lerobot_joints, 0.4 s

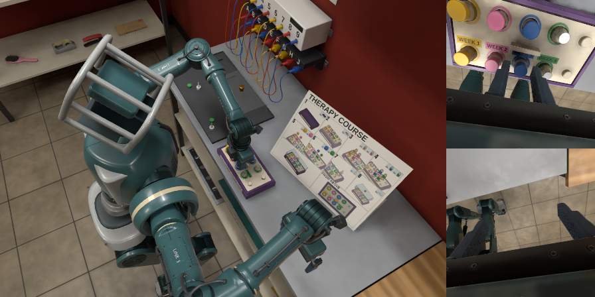R joints 18 117 -8 109 118 -92 14, 321 -452 1048, 0 0 -100, 0 -100 0, 110. L joints 104 4 -108 99 -78 71 -88, 369 -54 867, 0 0 -100, 2 -100 0, 33. Torso joints 321. Base. Camera 20 -622 1937, 25 50 -83, 89 -45 0
{"right_j1.pos": 18.0, "right_j2.pos": 117.3, "right_j3.pos": -7.7, "right_j4.pos": 109.2, "right_j5.pos": 118.4, "right_j6.pos": -92.3, "right_j7.pos": 13.6, "right_grip.pos": 100, "left_j1.pos": 104.5, "left_j2.pos": 4.1, "left_j3.pos": -108.2, "left_j4.pos": 99.0, "left_j5.pos": -77.8, "left_j6.pos": 71.3, "left_j7.pos": -88.5, "left_grip.pos": 30, "t1.pos": 320.7, "forward.pos": 0.0, "left.pos": 0.0, "turn_left.pos": 0.0}

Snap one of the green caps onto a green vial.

{"right_j1.pos": 18.0, "right_j2.pos": 117.3, "right_j3.pos": -7.6, "right_j4.pos": 109.3, "right_j5.pos": 118.5, "right_j6.pos": -92.3, "right_j7.pos": 13.6, "right_grip.pos": 100, "left_j1.pos": 107.6, "left_j2.pos": 10.3, "left_j3.pos": -106.4, "left_j4.pos": 103.8, "left_j5.pos": -75.9, "left_j6.pos": 73.7, "left_j7.pos": -89.2, "left_grip.pos": 30, "t1.pos": 320.7, "forward.pos": 0.0, "left.pos": 0.1, "turn_left.pos": 0.0}
